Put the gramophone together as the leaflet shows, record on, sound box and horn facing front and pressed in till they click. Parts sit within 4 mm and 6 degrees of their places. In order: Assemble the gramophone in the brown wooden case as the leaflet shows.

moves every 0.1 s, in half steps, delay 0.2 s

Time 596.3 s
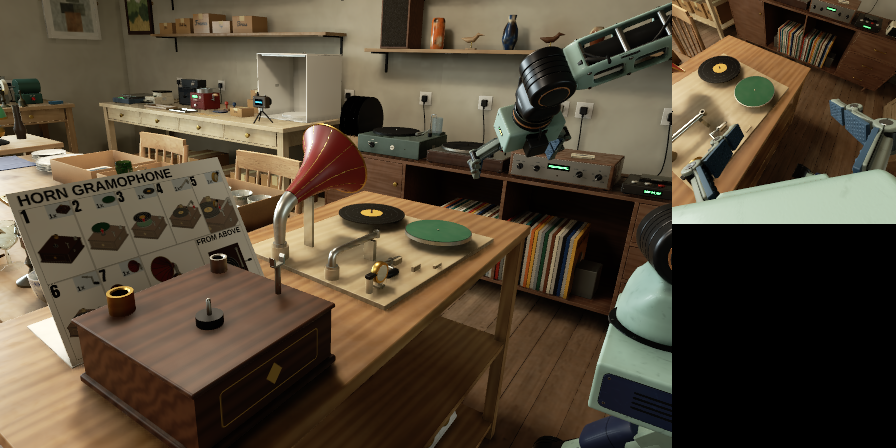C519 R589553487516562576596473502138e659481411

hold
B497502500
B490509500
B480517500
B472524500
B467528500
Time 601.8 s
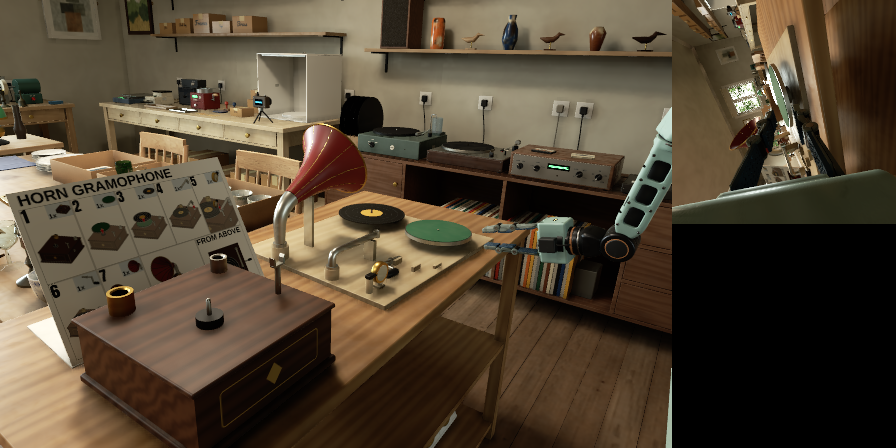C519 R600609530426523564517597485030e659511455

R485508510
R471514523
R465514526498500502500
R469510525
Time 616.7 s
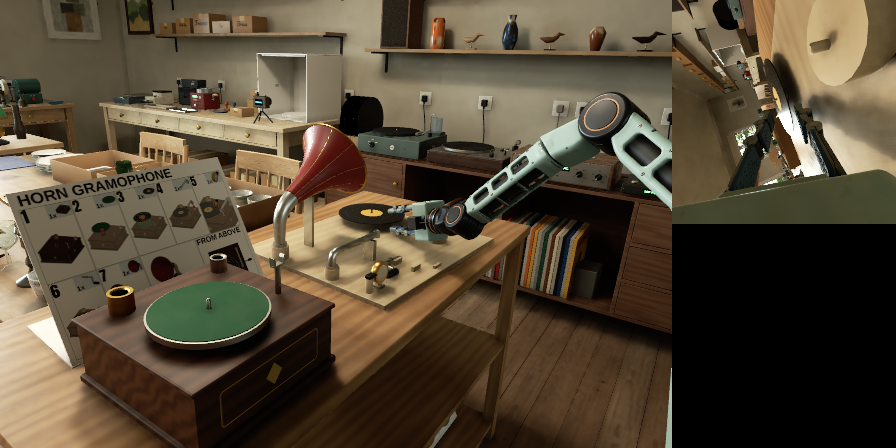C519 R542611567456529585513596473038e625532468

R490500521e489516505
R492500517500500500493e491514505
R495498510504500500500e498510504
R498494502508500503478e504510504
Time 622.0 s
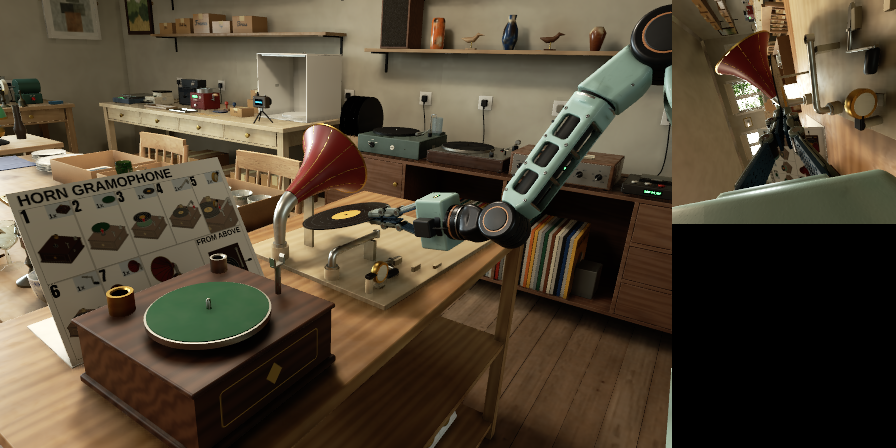C519 R521580481431520569521598493002e622496438

R449466408502494498500e470486463
R447468410504496500500e467490466
R445470410504496500500e463498470
R443470408504494502500e463500474
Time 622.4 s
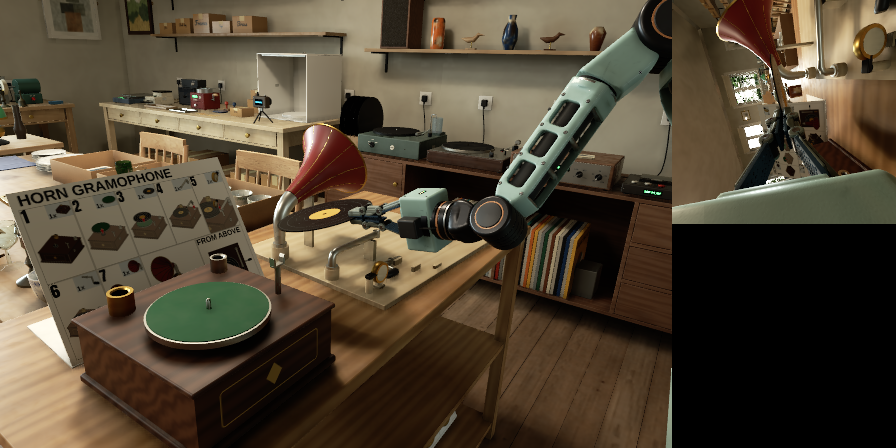C519 R510573461429520567523597495002e615492429

R445470410504494502500e460504478
R443474410504494502500e454510481
R443478410504494504500e448516482
R444484406503494506500e442522482
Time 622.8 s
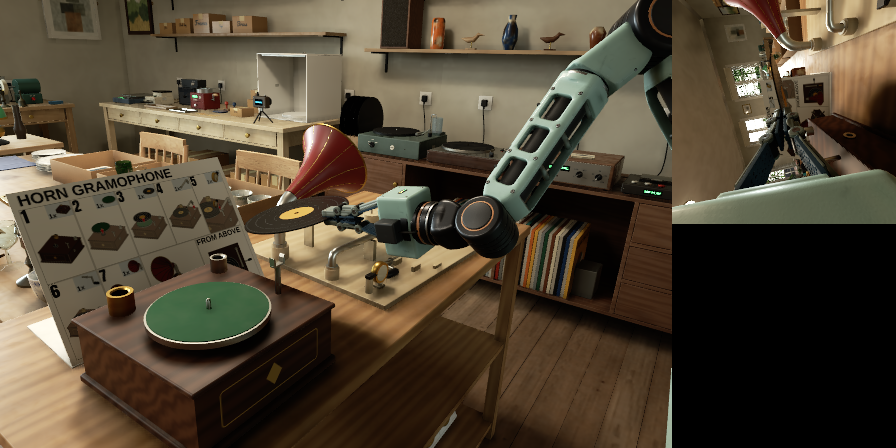C519 R498567440427518565522597498002e606493423

R446488404503494506500e438528479
R450496404505494509500e432534477
R452506404505494511500e427542472
R458522405503494512500e423552470
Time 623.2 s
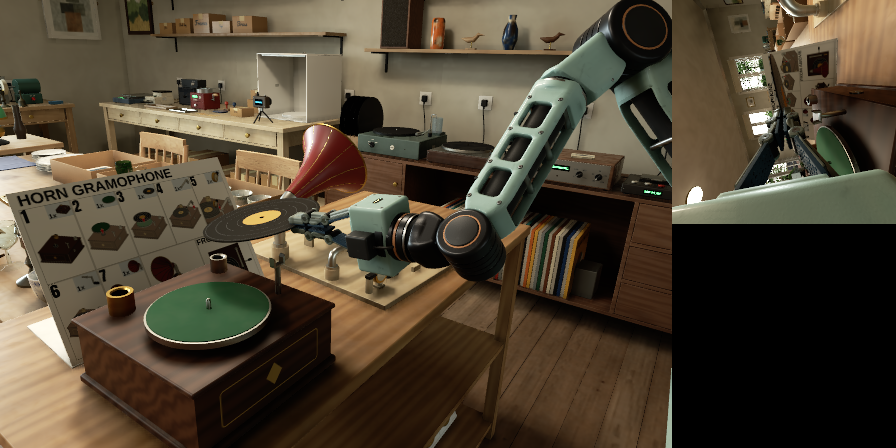C519 R486565419424513563518598501002e592499418

R465536408501494514500e423560466
R473546415500494516500e428562462
R480548425499494514500e436562463
R486544440499496512500e449554468
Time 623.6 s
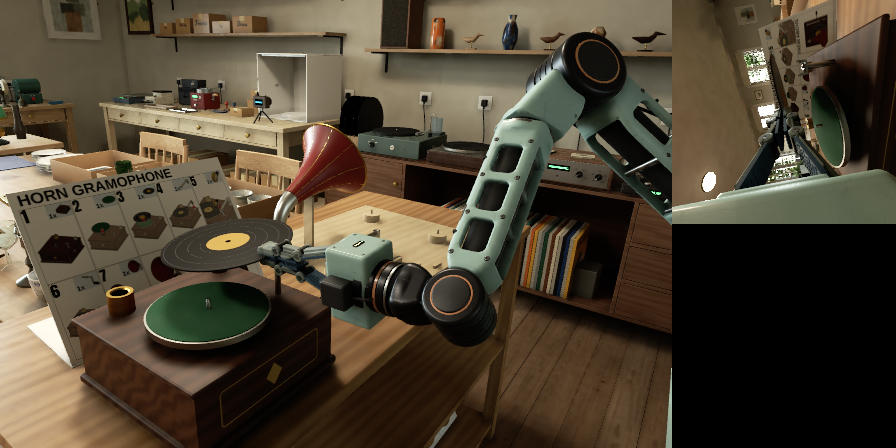C519 R478572399421504561508600503002e575512411

R491538455499496512500e461546472
R493530467499496508500e474536479
R496522477499498506500
R499510490
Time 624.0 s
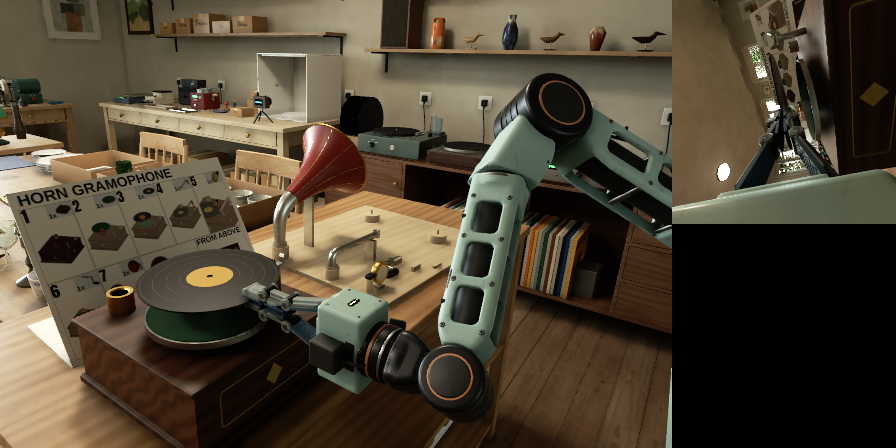C519 R476581388419499559500600502002e566523404

R500504496
hold
hold
R502506500496500496500
R502514500493500491500
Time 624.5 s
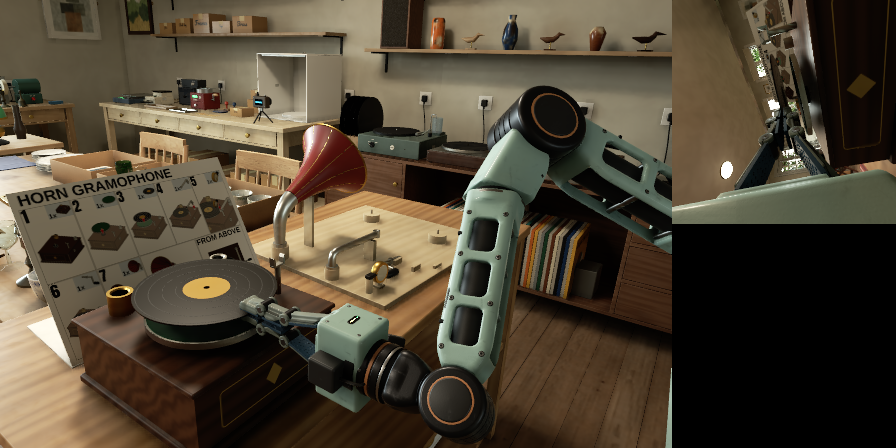C519 R476582386419498559498600501002e564524403

R502516500493500493500
R500514500494500495500
R500508500
R500502500500500498500
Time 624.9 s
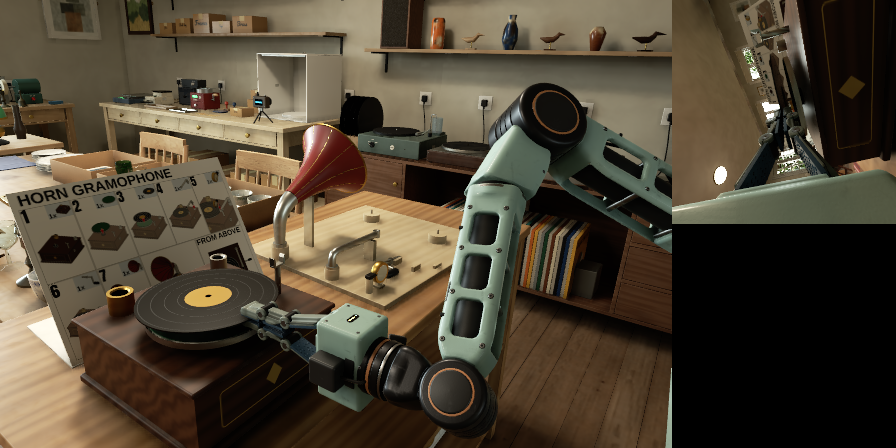C519 R476585386419505558503600496002e565524405

hold
hold
R506492497496500496510
R511488491493500491508
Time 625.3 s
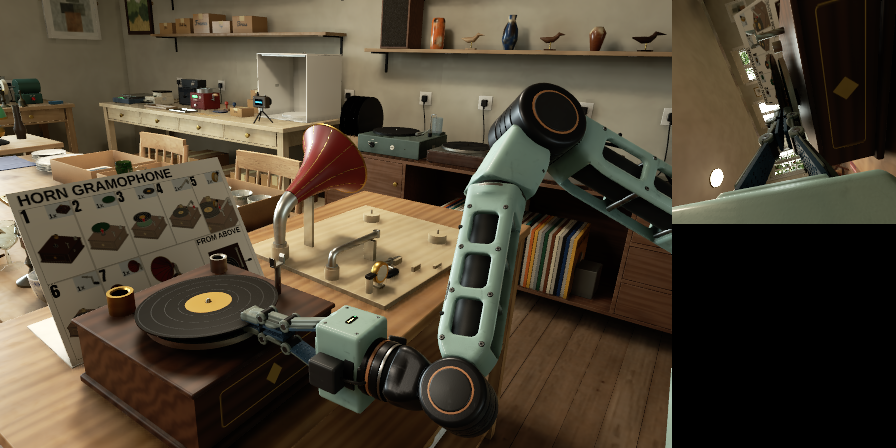C519 R476586386419507558505600496002e565524405

R515492490493500491500
R518502486495500493500
R518512486495500493500
R518522484493500489500e497504506
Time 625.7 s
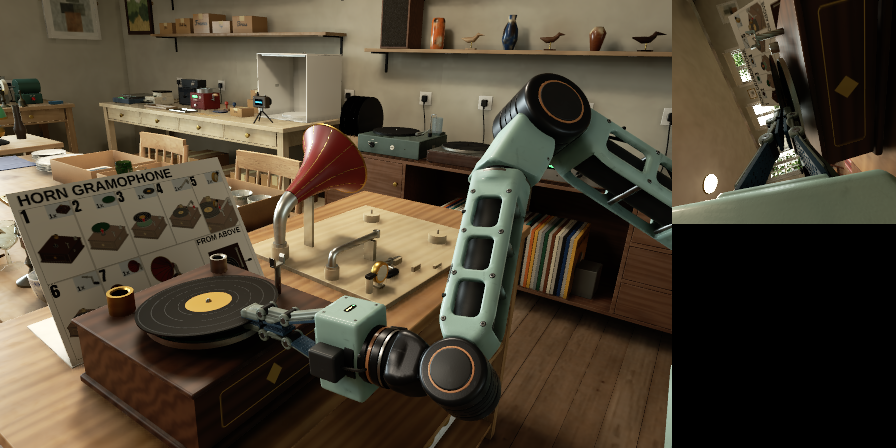C519 R476585387419513558510599492002e568520407

R517514488495500491500e499502506
R526504485495502493500
R533482475495500493500
R533468475493500491500
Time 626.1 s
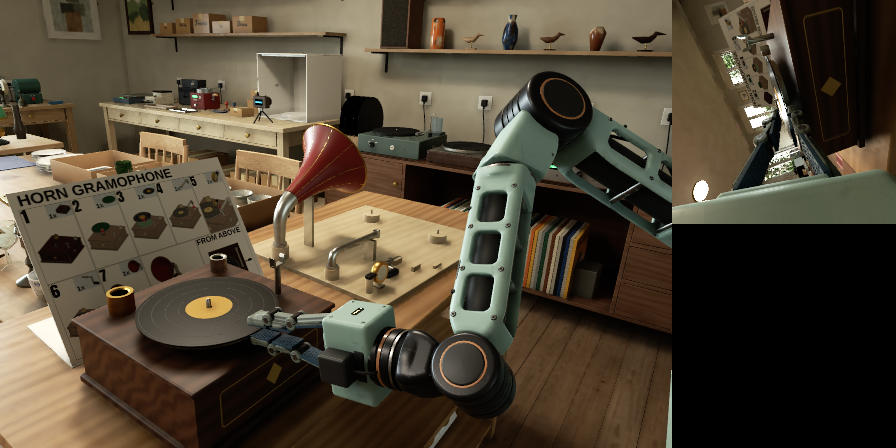C519 R481588383420521557516598488014e568520407

R524460484495502491500
R515462488497500494500e522476504
R507472495
R502480498
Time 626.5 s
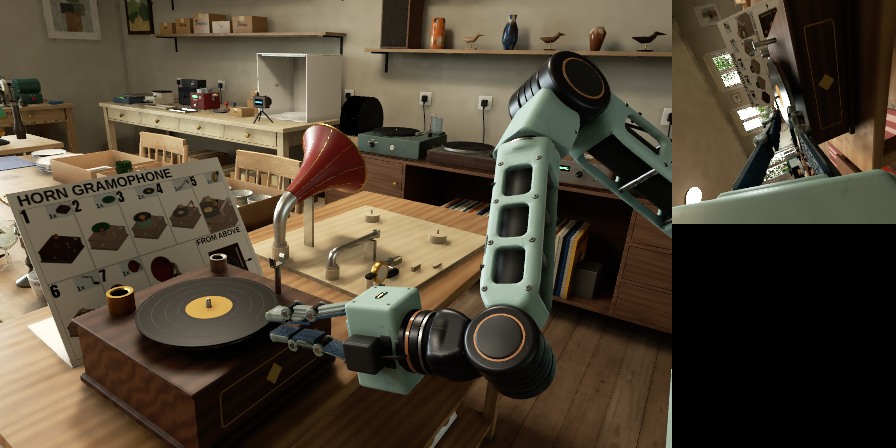C519 R487580379422527556522596484014e573512407

R500488498
hold
hold
hold
